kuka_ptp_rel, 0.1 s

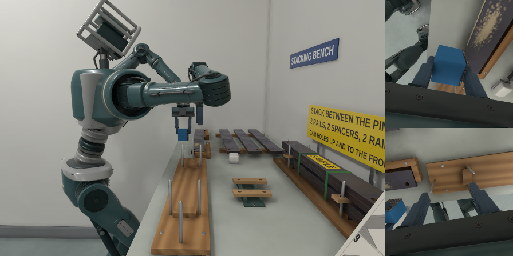R joints 95 63 -75 128 -76 105 99, 334 -243 193, -1 -3 -100, -52 -85 3, 72. L joints 133 -5 -136 98 -26 45 -73, 382 -44 115, -10 -14 -99, 80 -60 1, 49. Torso joints 391. Base. Camera -279 -1074 335, 56 81 -16, 82 -57 -1

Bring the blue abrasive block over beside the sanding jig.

R: PTP_REL {A1 0.05, A2 0.06, A3 0.05, A4 0.02, A5 0.08, A6 0.04, A7 -0.02}
L: PTP_REL {A1 -1.47, A2 -1.28, A3 -0.21, A4 0.01, A5 -3.74, A6 -0.56, A7 3.73}
L: GRIP(39.3)
